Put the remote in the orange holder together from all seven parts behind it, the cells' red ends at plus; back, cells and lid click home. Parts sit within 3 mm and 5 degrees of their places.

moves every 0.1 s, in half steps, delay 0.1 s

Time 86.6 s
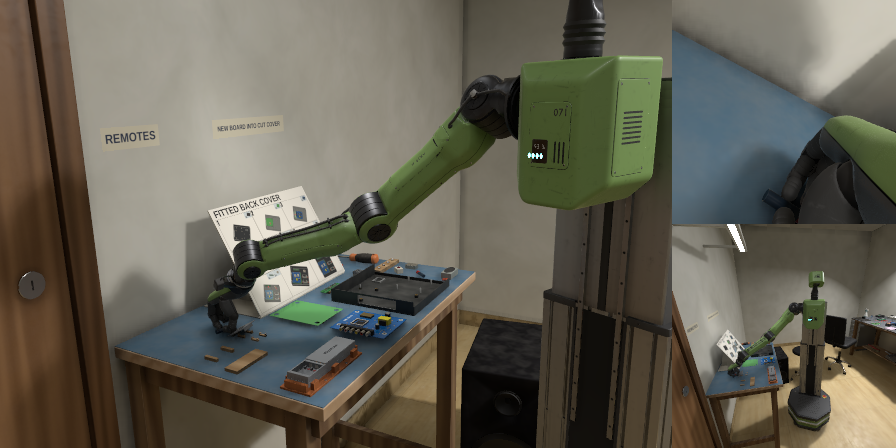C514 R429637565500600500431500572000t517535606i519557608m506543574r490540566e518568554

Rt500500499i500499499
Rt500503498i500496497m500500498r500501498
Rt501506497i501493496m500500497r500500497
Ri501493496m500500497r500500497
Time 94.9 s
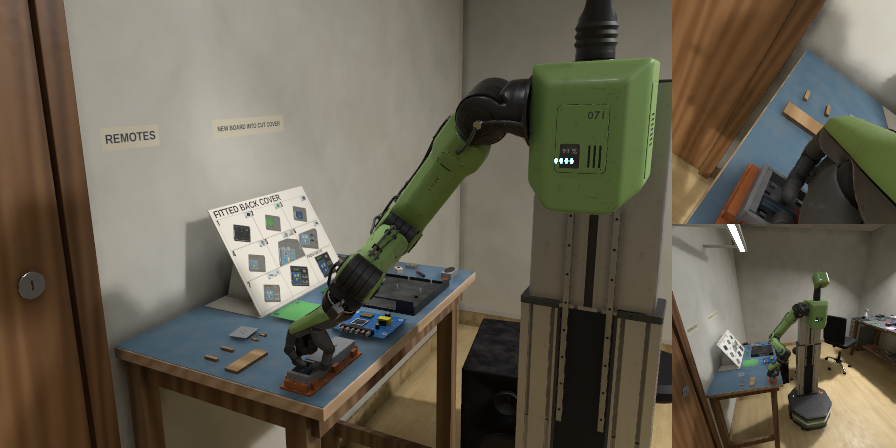C514 R483629498499600500415500552006t517531607i518559609m506545563r490543555e532576555

Ri500503499m500498507r500499505
Rt500501500m500499507r500499506
Rm500500505r500499505
R500498500r500499504
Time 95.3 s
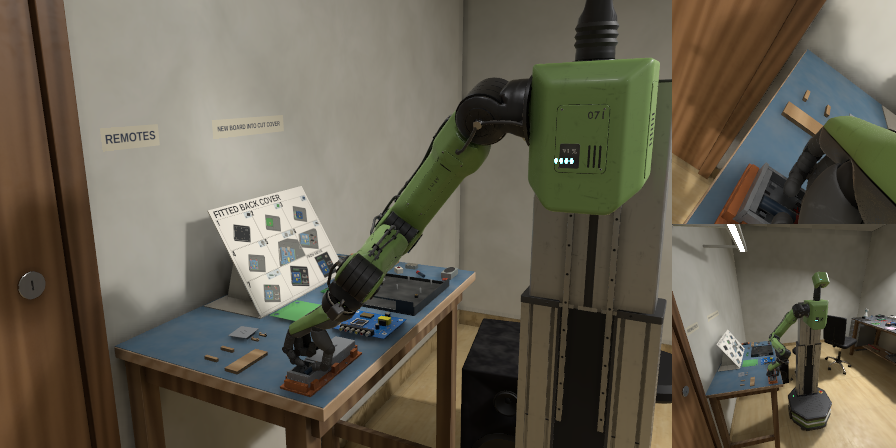C514 R483629498499600500415500552006t517531607i518563608m506543572r490541563e532576555

R500494500
R500492500501500502500t500505500i500495500r500500502
Rr500500501
Ri500495500
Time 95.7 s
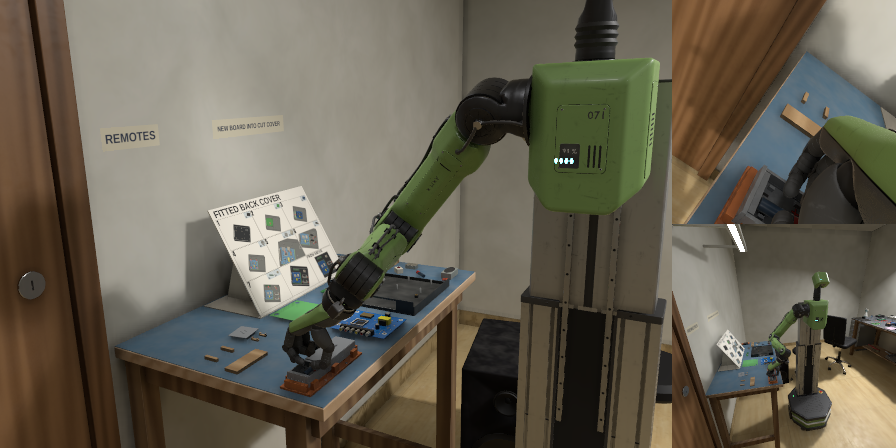C514 R483628498499600500414499552001t517535607i518559608m506543574r490540566e532575555

Ri500495500
Ri500495500
Rt500501500i500495500
Rt500502500i500495500
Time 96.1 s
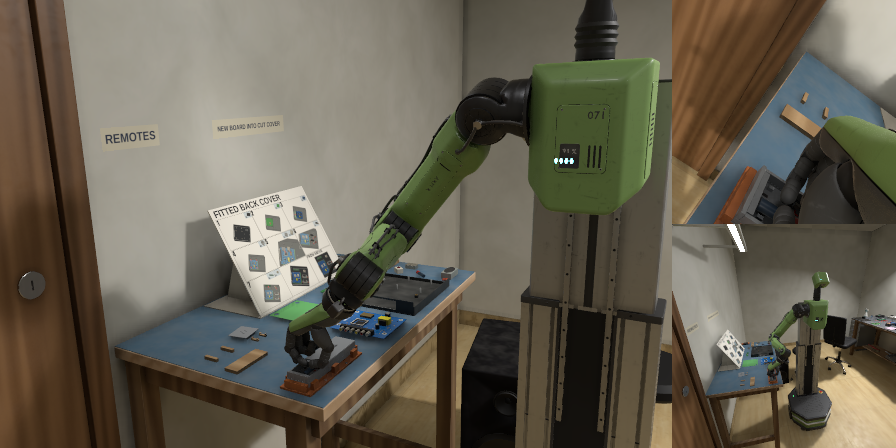C514 R483628498499600500414499552000t517537607i519555608m506543574r490540566e532575555

Rt500503500i500497500
Rt500504499
Rt500505499i500499499
Rt500501499i500498499
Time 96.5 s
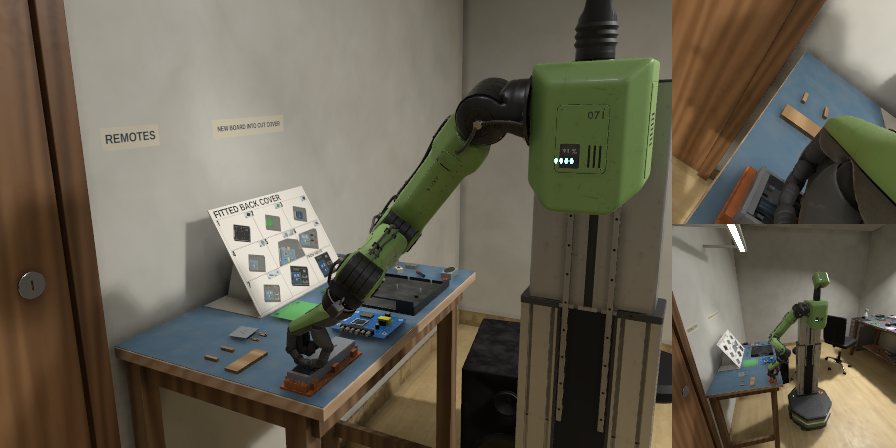C514 R483628498499600500415499552000t517539607i519552609m506543574r490540566e532575555

Rt501502499i501496498m500500499r500500499
Rm500500497r500500497
hold
Rm500500497r500500497
R502502499r500500497
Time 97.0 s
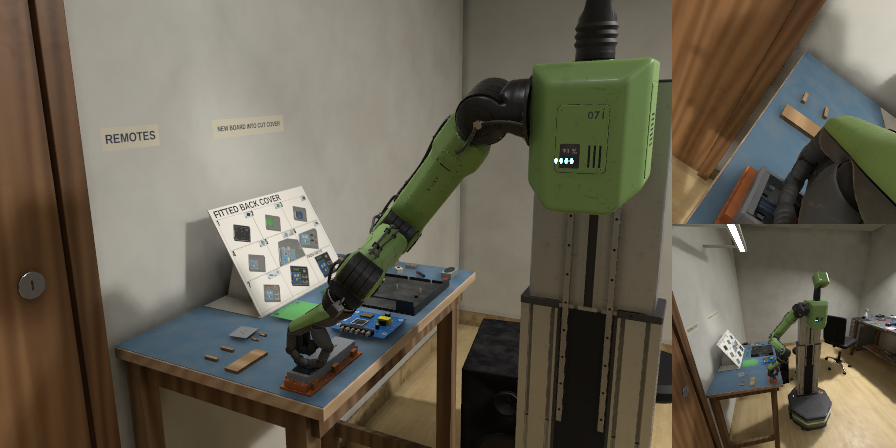C514 R483628498499600500415499552000t518540607i520551608m506543571r490541563e532575555

Rm500501498r500501498
R500504500e498506501
R500506500i500498498e498508501
R500506500t500502498e500508500
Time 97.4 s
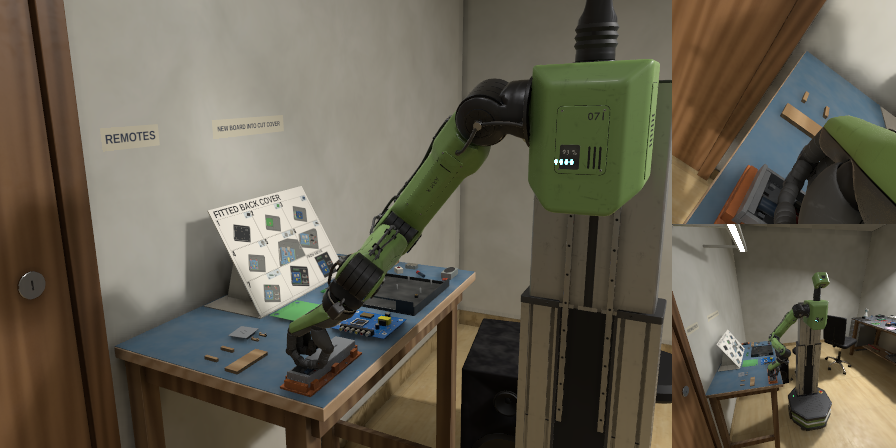C514 R483629498499600500414499552000t518540606i520551608m507544569r490541561e532576555

R500506500e500506500
R500510500t501505497i501494497m500500499r500500499e501508502
R500512500t501508497i501493496m500500497r500501498e501510502
R501512502t501508497r500501497e501508502
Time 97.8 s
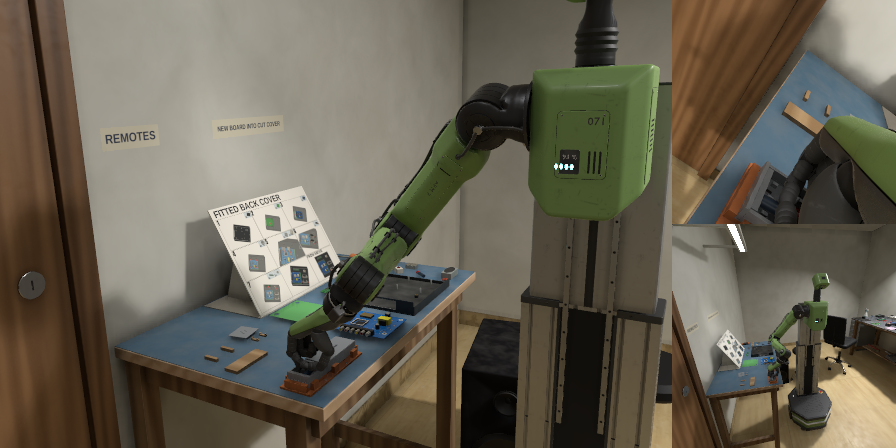C514 R483630498499600500415499552000t517540605i519550607m507544567r490542560e532578555

R500512500m500500497e501508502
R498516501m500500497r500501497e503510501
R498520501i501493497m500501498e503512501
R498524504m500501498e504510502
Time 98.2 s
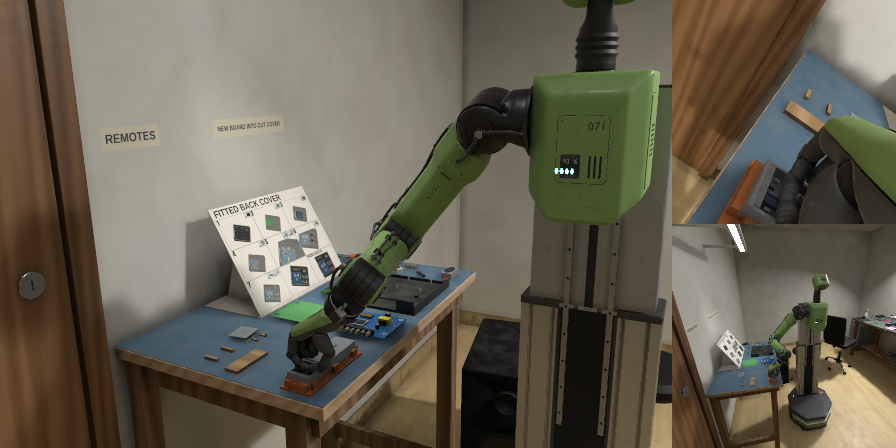C514 R483630498498600500415498552000t517541604i520552606m507544564r490543557e531580555

R496526505e505510504
R495502499e500496500
R495504496500500500500t502504499e500500500
B500500500
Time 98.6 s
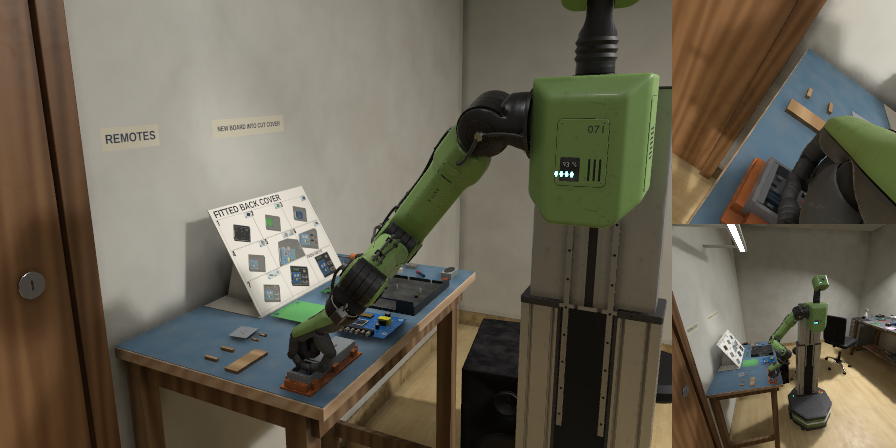C514 R484630496499600499414499552000t516542605i519552606m507545563r490543556e531581554

hold
hold
R495504503502500499500
R495496503e501486502
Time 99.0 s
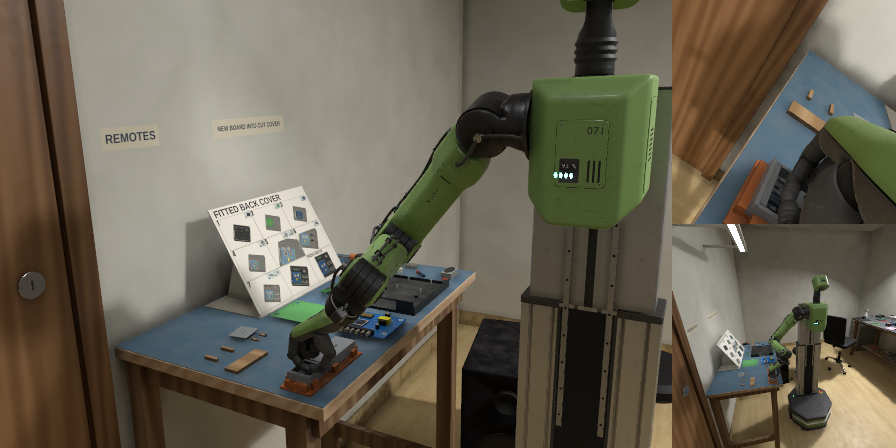C514 R484630496498600499414499552000t516542605i519552606m507545563r490543556e531582554

R495480503t502503498i501494498m500500499r500500499e501470502
R498462504t501500500i500498500e499456503
R499446503t501500499m500499502r500499501e497450502
R501440502i501500499m500499504r500499503e495450503
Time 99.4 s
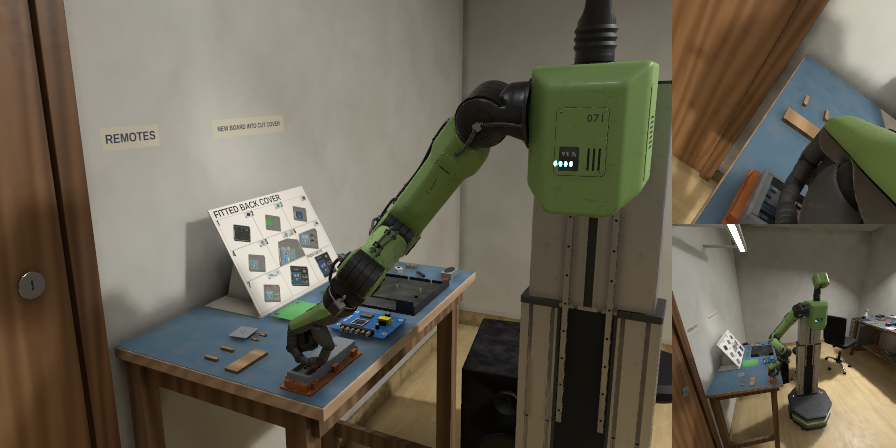C514 R483623497498600500414499552000t517539606i519551607m507545562r490543556e531574554

R498444501i501499499m500499505r500499504e497450502
R498450501r500499503e498452501
R498452501e498454501
R500452500m500500501e500454500
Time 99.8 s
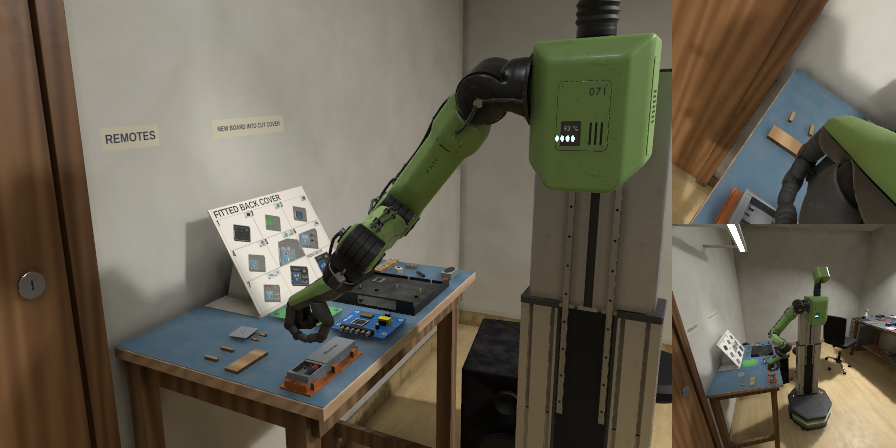C514 R483612497498600500414498552000t517539605i520551607m507544567r490542560e531564554

R500454500r500500501e500454500
R500454500e500454500
R498456501e501454502
R498462501e503456501
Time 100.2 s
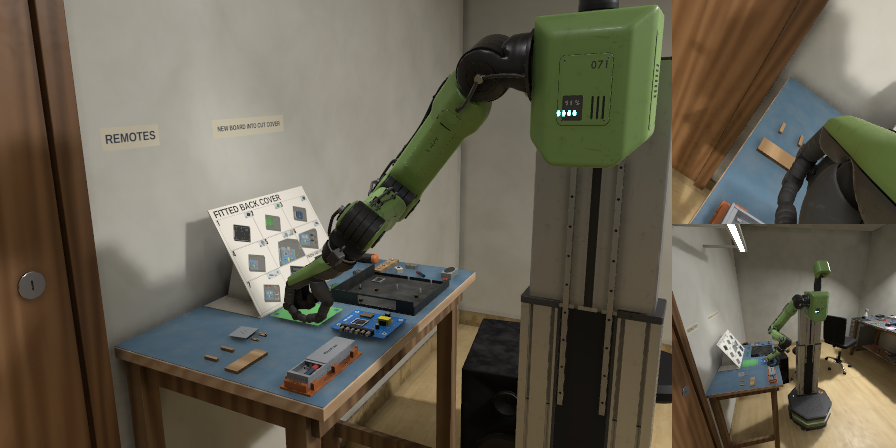C514 R483604497498600500414498552000t517539605i520551607m507544568r490541560e531556554

R501474502e503466501
hold
hold
hold
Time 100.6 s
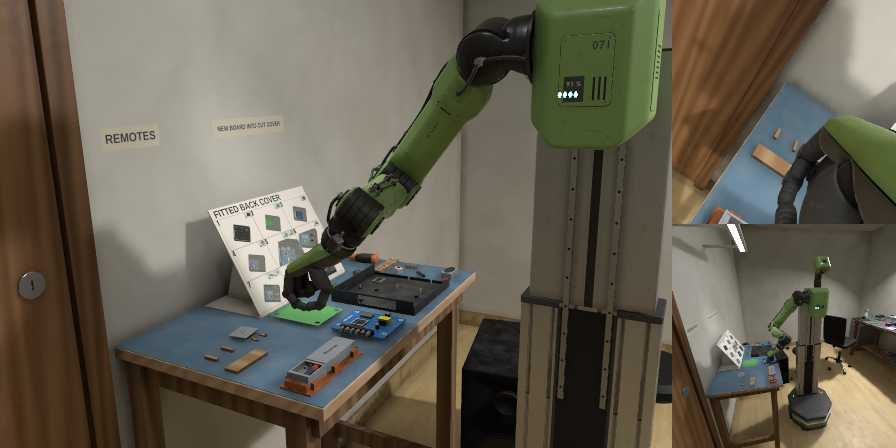C514 R483599497498600500414499552000t517539605i520551607m507544568r490542560e531550554

hold
hold
B500500497
B498500488
B496500475
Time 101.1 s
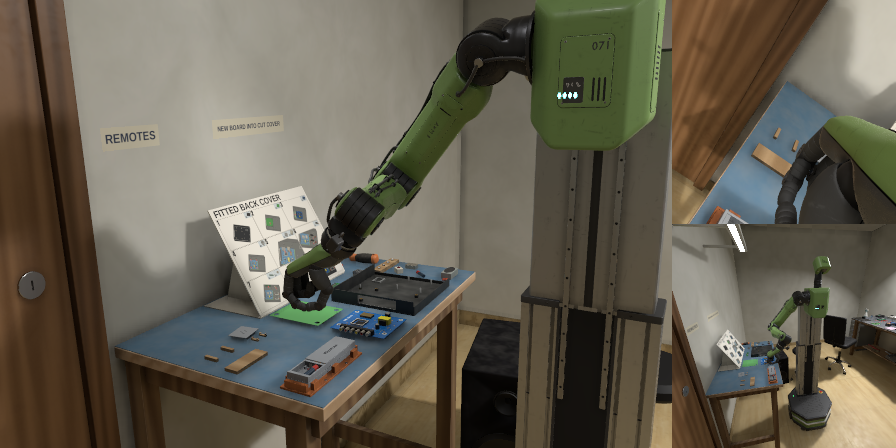C514 R483599497498600500415499552000t517539605i520551607m507544568r490542560e531550554

Rt501502500 B494500461
B493500450
R502500503i499497499 B492500441
B491501433
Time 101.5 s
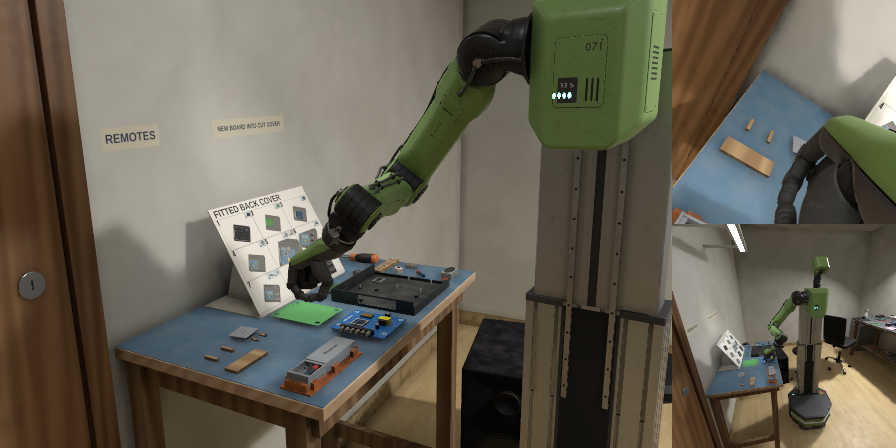C514 R484599512498600500420499560000t518540606i520551607m507544568r490542560e538550564

Rt500502499 B489501426
R501498502i500498499 B488501422
Rt500502499 B488501421
B489501420
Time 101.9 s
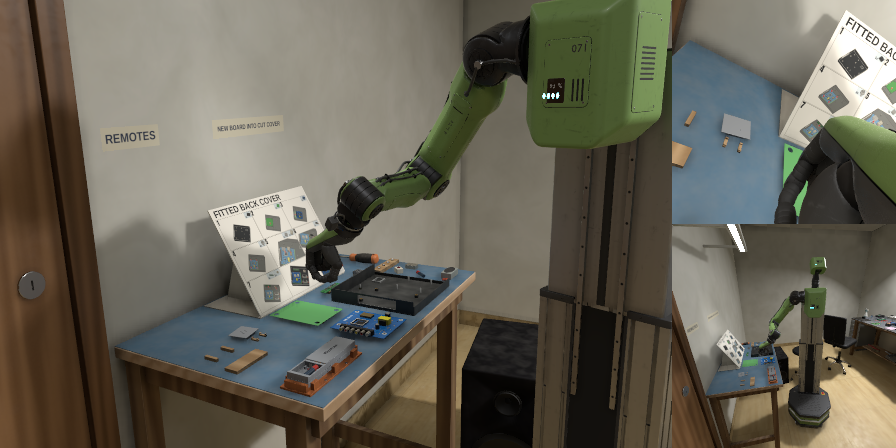C514 R491599542498600500434499575000t517539606i519551608m507544568r490542560e555549582

B489501422
Ri501499499 B489501426
Rt501501499 B490501432
B491501440
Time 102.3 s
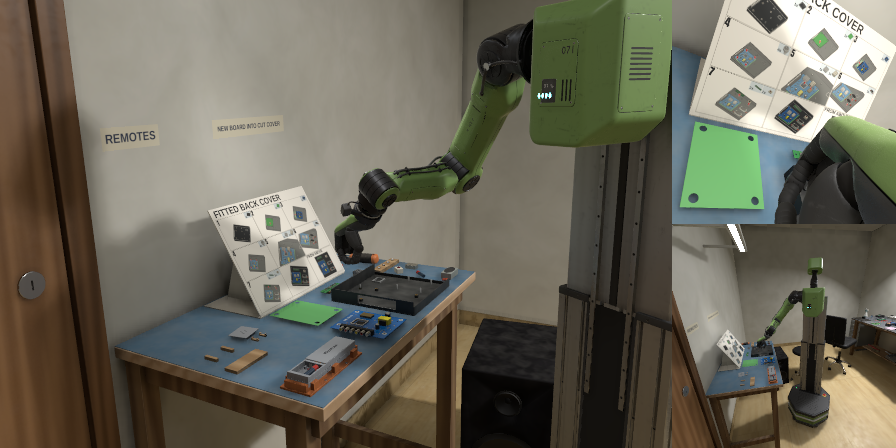C514 R508599576498600501455498589000t517539606i520551608m507544568r490542560e582549600

B493501450
R499500498 B494500461
B496500472
R496500498 B498500485
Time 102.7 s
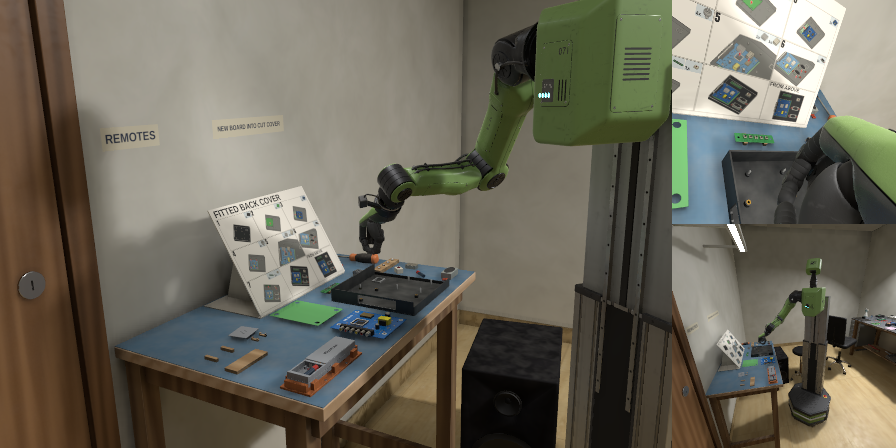C514 R520599591498600501467499594000t518539606i520551607m507544568r490542560e594549604

hold
hold
hold
hold
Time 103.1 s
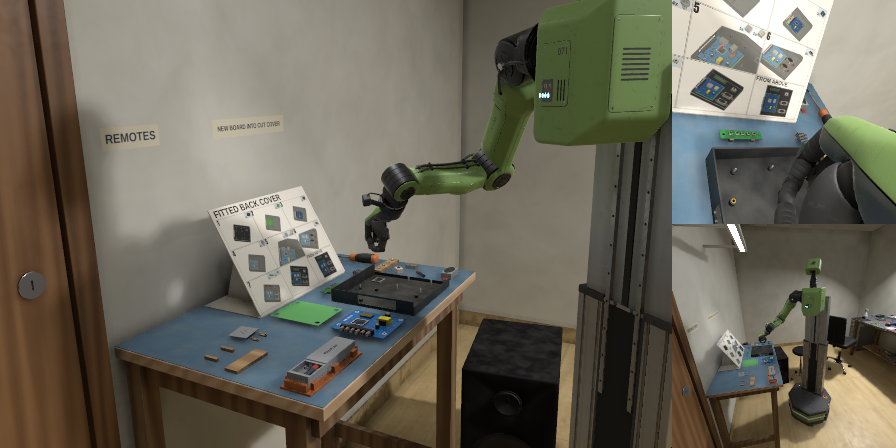C514 R522599594499600501470499595000t518539606i520551607m507544568r490542560e596550605

Rt500502499
R500498500i500498499
hold
hold
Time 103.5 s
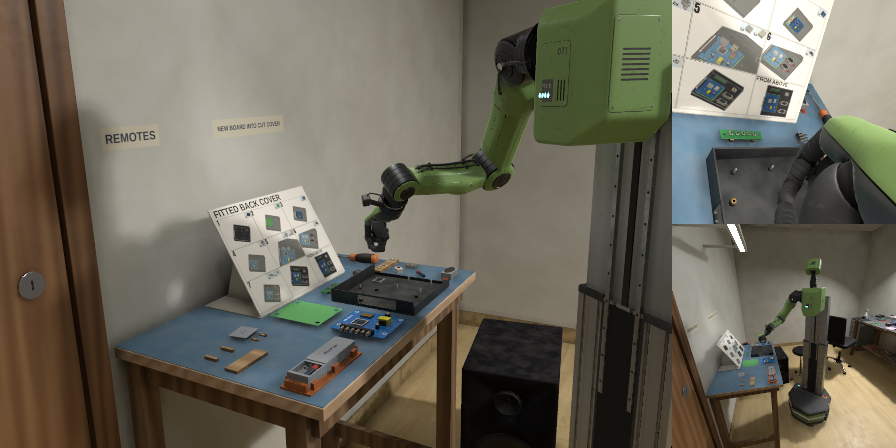C514 R522599594499600501470499595000t517539606i520551607m507544568r490542560e596550605

hold
hold
R494510513503492501500t500501500i500500499m500500501
R487522529504482500500t500496500i499506500m500500503r500499502
R477534548507472500500t500491501i499512501m500500506r500499505
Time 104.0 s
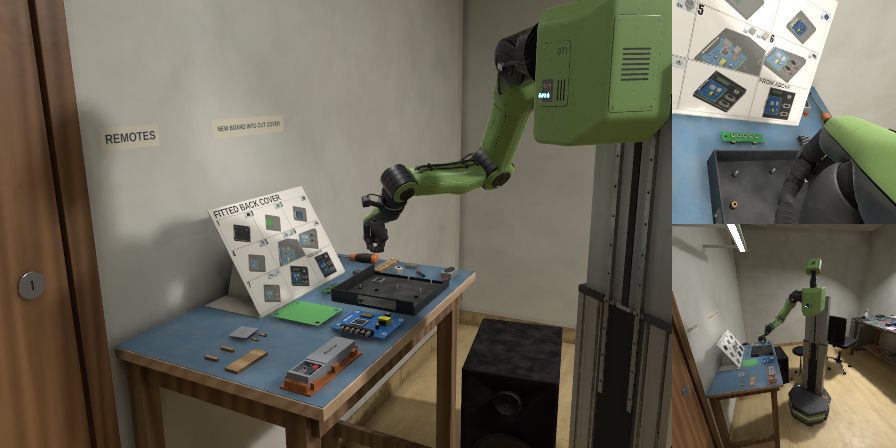C514 R521601596498600502466498594000t517539606i520551607m507544568r490541561e596549606

R473542562508462502500t500490502i498512501r500499505
R475546572508454502500t500493501
R480546577510452501500
R486542580509450499500
